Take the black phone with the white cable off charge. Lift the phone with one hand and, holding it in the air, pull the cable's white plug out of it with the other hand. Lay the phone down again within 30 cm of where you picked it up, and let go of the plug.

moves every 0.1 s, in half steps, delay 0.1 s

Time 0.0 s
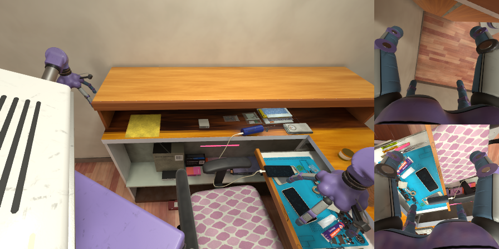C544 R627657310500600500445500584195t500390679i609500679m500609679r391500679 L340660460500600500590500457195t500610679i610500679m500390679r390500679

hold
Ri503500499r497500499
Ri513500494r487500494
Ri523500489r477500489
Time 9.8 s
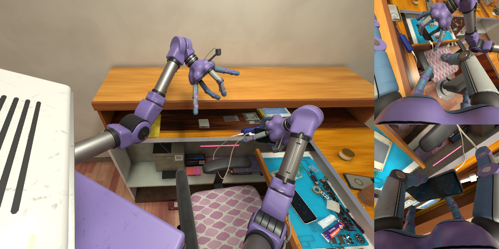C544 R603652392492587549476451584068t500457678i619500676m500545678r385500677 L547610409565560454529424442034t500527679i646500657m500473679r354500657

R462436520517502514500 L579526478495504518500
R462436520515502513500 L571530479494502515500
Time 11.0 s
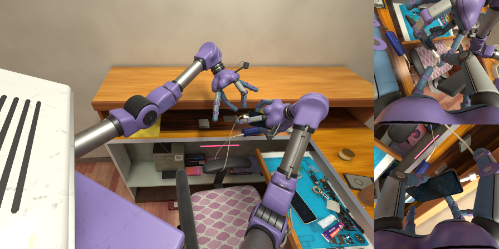C544 R593635398482578560485437576068t500457678i616500676m502544678r385500677 L565619403554566447539425446034t500527679i646500657m500473679r354500657

hold
hold
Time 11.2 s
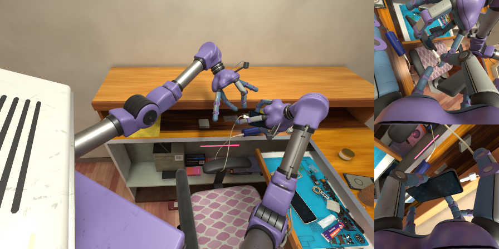C544 R593635398482578560485437576068t500457678i616500676m502544678r385500677 L565619403554566447539425446034t500527679i646500657m500473679r354500657

hold
L510512490
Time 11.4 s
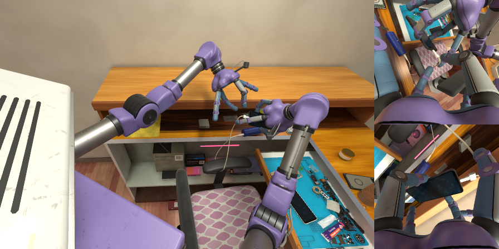C544 R593635398482578560485437576068t500457678i616500676m502544678r385500677 L565619403554566447539425446034t500527679i646500657m500473679r354500657

L521524478499502502500
L528532471498502503500
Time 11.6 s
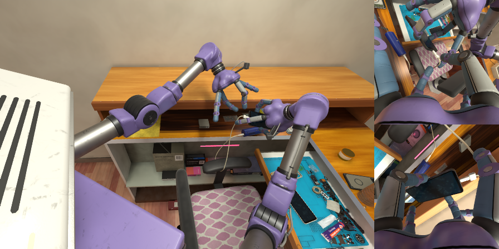C544 R593635398482578560485437576068t500457678i616500676m502544678r385500677 L566621402553566447539425446034t500527679i646500657m500473679r354500657

L530530472t500499500m500501500
L523528477t500494498i497500502m500507497r503500502
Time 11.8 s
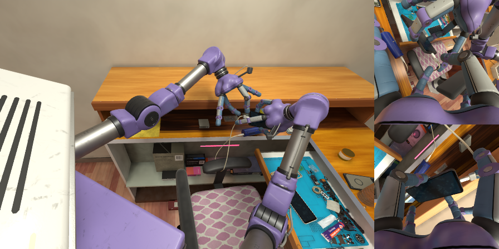C544 R593635398482578560485437576068t500457678i616500676m502544678r385500677 L569624399552566446539425446034t500527679i646500657m500473679r354500657

L517520483t500499500i499500500m500501500r501500500
L509510491t500494497i497500502m500509496r503500502
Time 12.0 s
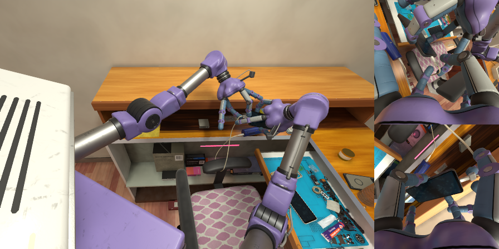C544 R593635398482578560485437576068t500457678i616500676m502544678r385500677 L572627396552566446539425446027t500524678i644500659m500477677r356500659

Lt500501501i502500499m500498502r498500499
hold
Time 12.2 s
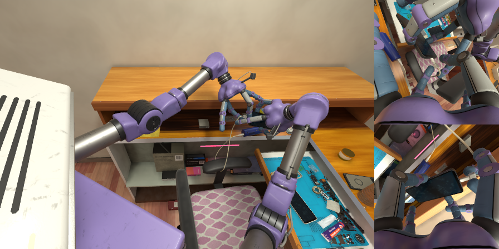C544 R593635398482578560485437576068t500457678i616500676m502544678r385500677 L572628396552566446539425446023t500522677i644500659m500479676r356500659

Lt500498501m500500502
Lt500496500m500504500
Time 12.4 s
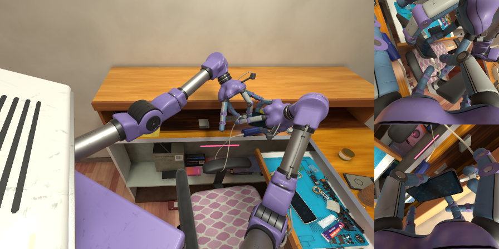C544 R593635398482578560485437576068t500457678i616500676m502544678r385500677 L572628396552566446539425446028t500524679i646500657m500476679r354500657

Lt500495500m500505500
Lt500496500m500505500
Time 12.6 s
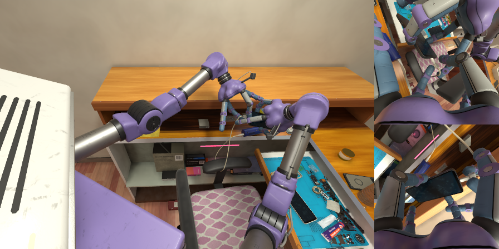C544 R593635398482578560485437576068t500457678i616500676m502544678r385500677 L572628396552566446539425446020t500520679i646500658m500480679r354500658

Lt500496500m500505500
Lt500495500m500505500
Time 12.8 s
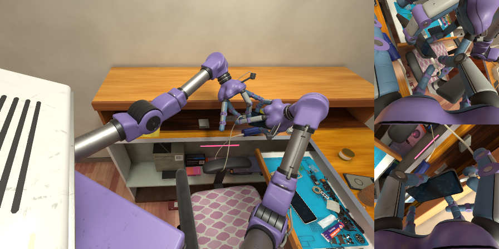C544 R593635398482578560485437576068t500457678i616500676m502544678r385500677 L572628396552566446539425446016t500518679i646500658m500482679r354500658

Lt500495500m500505500
Lt500495500m500506500
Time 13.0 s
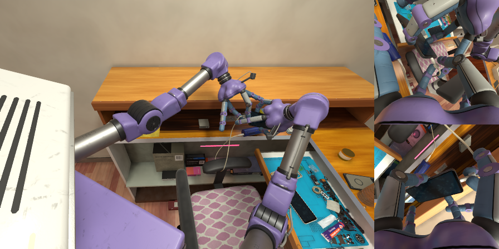C544 R593635398482578560485437576068t500457678i616500676m502544678r385500677 L572628396552566446539425446009t500514679i646500658m500485679r354500658

Lt500495500m500506499
Lt500497500m500501499
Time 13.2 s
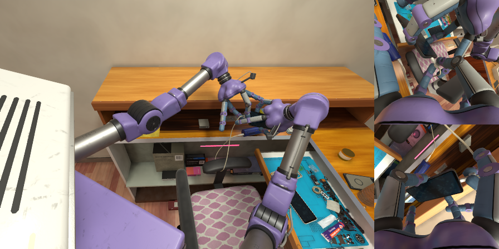C544 R593635398482578560485437576068t500457678i616500676m502544678r385500677 L572628396552566446539425446005t500512679i646500658m500487680r354500658

Lt500488492i498500502m500520487r502500502
Lt500476481i495500505m500538470r505500504
Lt500468473i491500507m500548456r509500507
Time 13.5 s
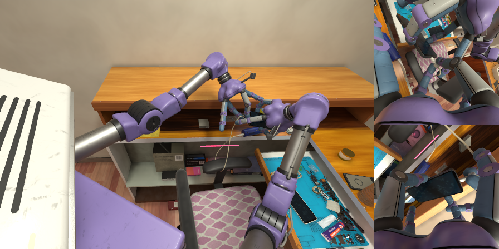C544 R593635398482578560485437576068t500457678i616500676m502544678r385500677 L572628396552566446539425446002t500510678i645500659m500488679r355500659

L493496500i491500507r508500506
L484494498t500469475i492500506m500546458r508500506
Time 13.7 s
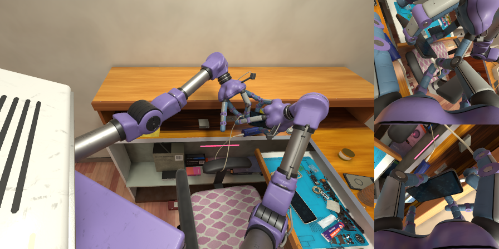C544 R593635398482578560485437576068t500457678i616500676m502544678r385500677 L572628396552566446539425446001t500509677i639500664m500489678r361500663

L480492498i492500506r508500506
L480490501i492500505r508500505
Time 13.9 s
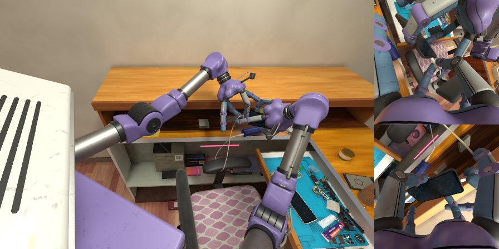C544 R592634398482578560485437576067t500458677i616500676m503545678r385500677 L571627395552566446539425446001t500509677i635500666m500489678r364500666

L480490501t500470476i492500505r508500505
L482490502i493500504r508500505
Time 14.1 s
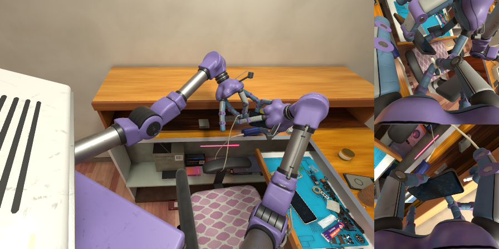C544 R593635398482578560485437576067t500457677i616500676m502544678r385500677 L569626395553566447539426446001t500509677i630500670m500489678r369500669

L483490500i493500504r509500505
L484490501
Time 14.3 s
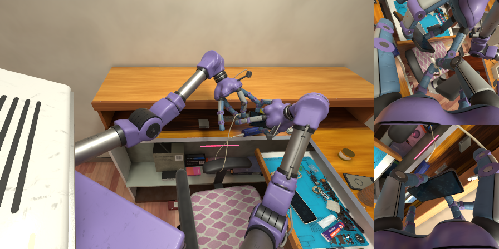C544 R593635398482578560485437576067t500457677i616500676m502544678r385500677 L566625396553566447539425446001t500509677i625500673m500489678r375500673

L484492501i495500502
L484490501r503500501
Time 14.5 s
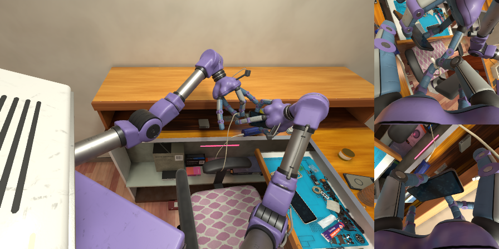C544 R593635398482578560485437576067t500457677i616500676m502544678r385500677 L565624396553566447539425446001t500509677i622500675m500489678r379500675

L490494500i497500501m500546457r503500501
Li496500501r503500501
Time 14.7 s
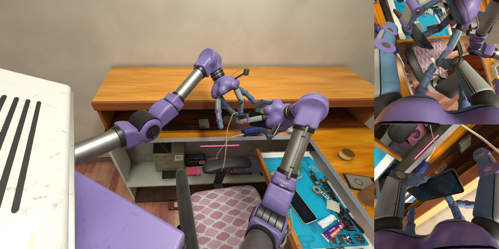C544 R593635398482578560485437576067t500457677i616500676m502544678r385500677 L563623396553566447539425446001t500509677i619500676m500489678r381500676

hold
hold
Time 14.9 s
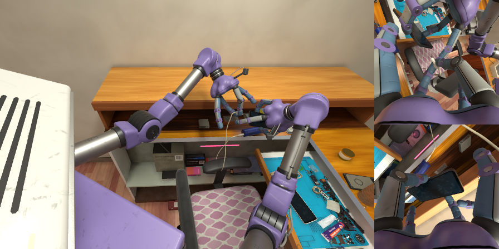C544 R593635398482578560485437576067t500457677i616500676m502544678r385500677 L563623396552566447539425446001t500509677i617500676m500489678r383500677

hold
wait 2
L500500497
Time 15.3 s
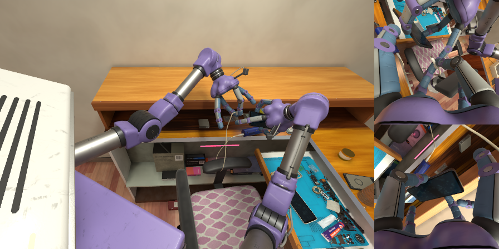C544 R593635398482578560485437576067t500457677i616500676m502544678r385500677 L563623396552566446539425446001t500509677i615500677m500489678r384500677

hold
hold
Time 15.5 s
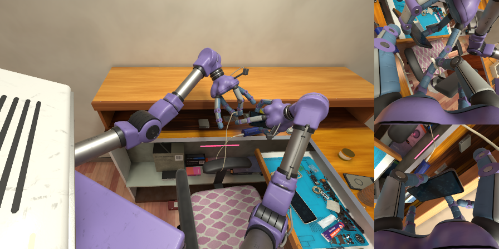C544 R593635398482578560485437576067t500457677i616500676m502544678r385500677 L563623396552566446539425446001t500509677i615500677m500489678r384500677

L500500500
hold
R505508496498500499500
R515524493495500494500
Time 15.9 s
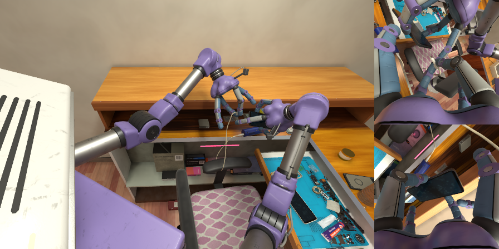C544 R593635398482578560485437576067t500457677i616500676m502544678r385500677 L563623396552566446539425446001t500509677i615500677m500489678r384500677

R529548486491500489500 L500500500503502500500
R539568479484500484500 L500502500505506496500
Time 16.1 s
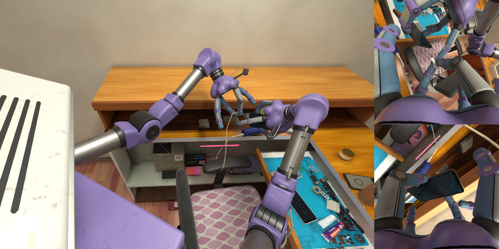C544 R594637397484579559484439577067t500457677i616500676m502544678r385500677 L563623396552566446539425446001t500509677i615500677m500489678r384500677

R550582471481500482500 L502506497509512491500
R552586471479500481500 L502510497511518488500
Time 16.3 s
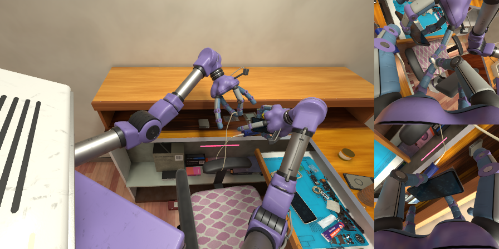C544 R600647394489584553479446581067t500457677i616500676m502544678r385500677 L563623396552567447536426443001t500509677i615500677m500489678r384500677

R555588468478502479500 L502512497513522485500
R555588468478502479500 L502512497514524483500
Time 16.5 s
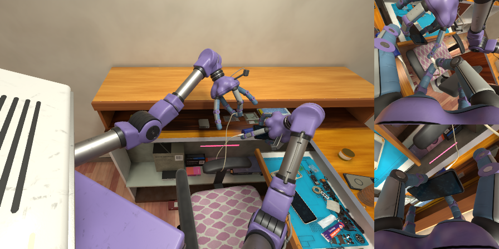C544 R604654391493587548476452584067t500457677i616500676m502544678r385500677 L563624395552566446530427439001t500509677i615500677m500489678r384500677

R554588465475502480500 L502512497517526483500
R554590465475502480500 L503512495517526483500
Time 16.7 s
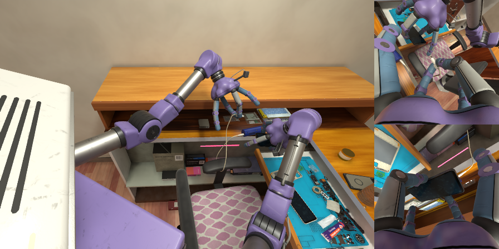C544 R612666387502592539473463589067t500457677i616500676m502544678r385500677 L563626395551566445518429431001t500509677i615500677m500489678r384500677

R554588465475500480500 L503512495515524482500
R553588464475500480500 L501514496515524482500
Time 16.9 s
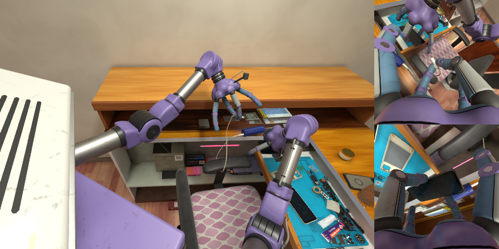C544 R616673384507594533472470591067t500457677i616500676m502544678r385500677 L564627394550567444509432427001t500509677i615500677m500489678r384500677

R551588462475502480500 L502514497515524482500
R550588460475502480500 L502514497515524482500
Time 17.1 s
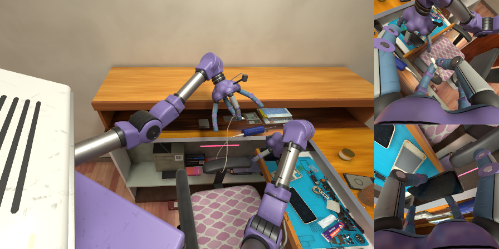C544 R624685378514597522469484594067t500457677i616500676m502544678r385500677 L564629394549566444495438422001t500509677i615500677m500489678r384500677

R544582465480502483500 L501514496515524482500
R532574476486500488500 L502514494515526482500
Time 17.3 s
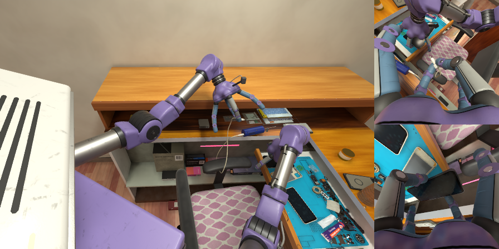C544 R628692375519597515469492595067t500457677i616500676m502544678r385500677 L564630393549566443486441420001t500509677i615500677m500489678r384500677

R516560487491500491500 L502512494514524483500
R506544495 L502512497514522483500
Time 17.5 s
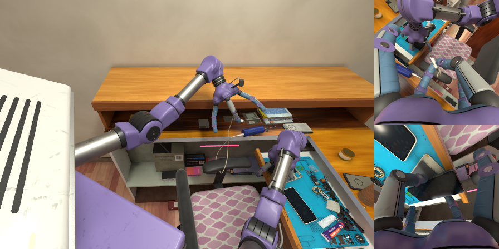C544 R632700372523597509469498595067t500457677i616500676m502544678r385500677 L564631393548566442475447419001t500509677i615500677m500489678r384500677

R500526500 L501510498513520485500
R499510502 L501508496508516489500
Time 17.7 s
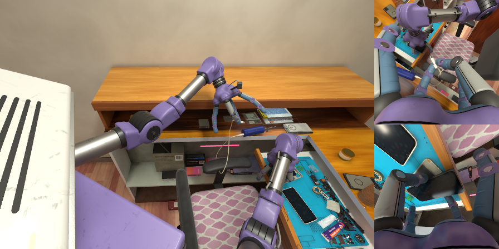C544 R633705371525597507469501595067t500457677i616500676m502544678r385500677 L565632392547566442465454419001t500509677i615500677m500489678r384500677

L500504497505510493500
L500502500
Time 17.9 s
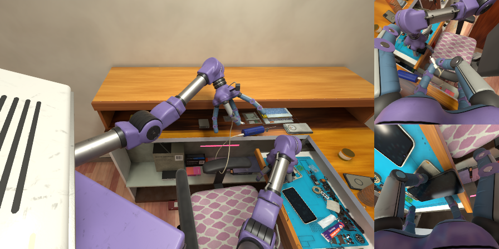C544 R633707371525596508469501595067t500457677i616500676m502544678r385500677 L565633392547566441458458420001t500509677i615500677m500489678r384500677

hold
hold
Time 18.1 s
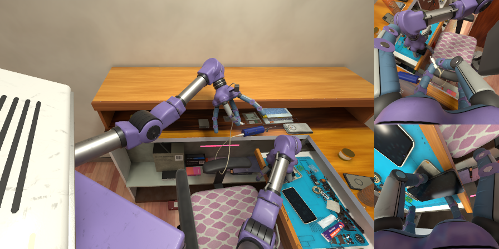C544 R633707371525596508469500595067t500457677i616500676m502544678r385500677 L565634392546566441456460420001t500509677i615500677m500489678r384500677

Lm499547457
hold
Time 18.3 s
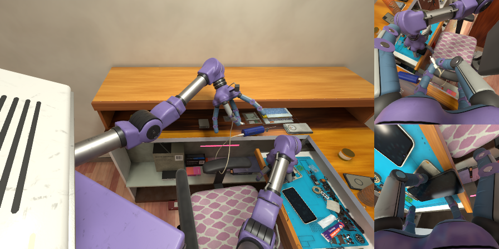C544 R633707371525596508469500595067t500457677i616500676m502544678r385500677 L565634392546566441456459420001t500509677i615500677m500489678r384500677

R500500500t500523490m498465484
Rt500506498m500491497 L500500500501500498500
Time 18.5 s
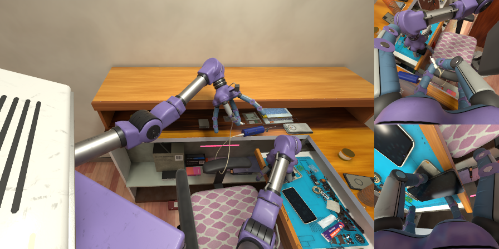C544 R633707371525596508469500595067t500457677i616500676m502544678r385500677 L565634392546566441456459420001t500509677i615500677m500489678r384500677

Rt500499500m500501500
Rt500497500m500503500
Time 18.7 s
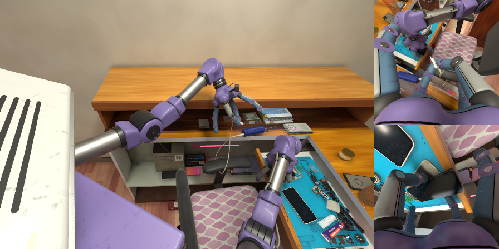C544 R633707371525596508469500595068t500456678i616500676m503545678r385500677 L565634392547566441456460420001t500509677i615500677m500489678r384500677

Rt500495500i504500498m499505500r496500498
Rt500494500i517500491m498506500r484500492
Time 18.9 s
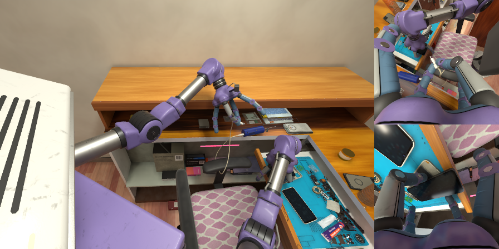C544 R633707371525596508469500595074t500454678i616500676m503547678r384500677 L565634392547566441455460420001t500509677i615500677m500489678r384500677

Ri520500489m498504500r480500488
Ri516500490r481500488
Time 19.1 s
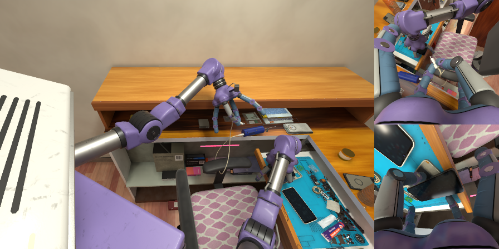C544 R633707371525596508469500595082t500450678i626500671m501551678r375500672 L565634392547566441455460420001t500509677i615500677m500489678r384500677

R500498500t500497501i513500490m499503501r485500489 Lt500480486m500534474
R500488500t500497501i510500492r490500492 Lt500495497m500509495
